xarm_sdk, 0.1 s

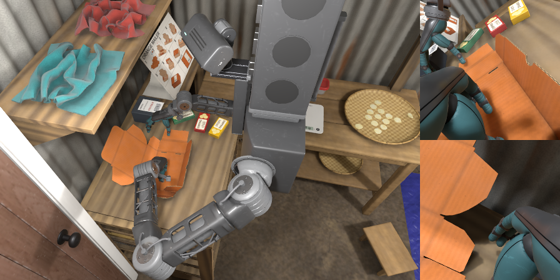R 504 -212 47, 13 25 -96, 99 4 14, 82, tips 15 -2 125, 21 96 125, 4 96 125, -12 97 121. L 412 18 49, 0 -1 -100, -4 100 -1, 23, tips 15 -20 124, 15 -74 125, 6 -43 74, -10 -40 66. Base. Camera 65 652 1216, 12 -59 -80, -98 -19 -2
right.set_servo_cartesian([503.6, -212.1, 47.3, 171.5, -13.8, 94.6])
right.set_gripper_position(730)
right.move_thumb(15.0, -1.9, 124.7)
right.move_index(20.7, 95.7, 125.1)
right.move_middle(3.9, 95.6, 125.1)
right.move_ring(-12.5, 96.7, 121.5)
left.set_servo_cartesian([412.1, 17.6, 49.1, -179.7, -0.1, -177.5])
left.set_gripper_position(207)
left.move_thumb(15.2, -20.1, 124.2)
left.move_index(15.0, -73.7, 125.3)
left.move_middle(5.9, -43.3, 74.2)
left.move_ring(-9.9, -40.3, 65.9)
base.move(0.0, 0.0, 0.0)

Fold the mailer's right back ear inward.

right.set_servo_cartesian([503.1, -211.9, 47.1, 171.4, -13.7, 94.8])
right.set_gripper_position(731)
right.move_thumb(15.2, -1.8, 124.5)
right.move_index(21.6, 95.5, 125.5)
right.move_middle(4.0, 94.8, 125.7)
right.move_ring(-12.5, 97.3, 121.5)
left.set_servo_cartesian([412.3, 17.7, 31.6, -179.7, 0.0, -177.4])
left.set_gripper_position(210)
left.move_thumb(15.2, -19.8, 124.8)
left.move_index(15.4, -74.0, 125.1)
left.move_middle(5.7, -43.4, 73.9)
left.move_ring(-9.9, -40.3, 66.2)
